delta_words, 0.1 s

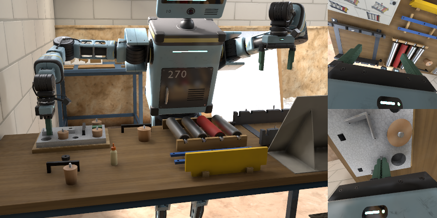R -472 459 1282, 0 100 0, 21 0 -98, 2. L 437 178 1271, 1 100 1, -98 1 -20, 110. Base. Camera 1363, 0 27 96, 100 -1 0

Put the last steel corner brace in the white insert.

R right 0 tipaway 0 open 11 L right 0 B500500500
